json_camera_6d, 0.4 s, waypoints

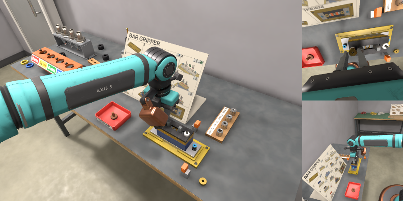R 42 57 734, 9 73 68, 82 33 -46, 28. Camera 666, -9 -73 -68
{"arm": {"position": [0.042, 0.057, 0.734], "rotation": [0.562, -0.599, 0.570, 0.823, 0.333, -0.461], "gripper": 0.028}}

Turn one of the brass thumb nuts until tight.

{"arm": {"position": [0.041, 0.055, 0.734], "rotation": [-0.305, -0.630, 0.714, 0.949, -0.266, 0.170], "gripper": 0.028}}
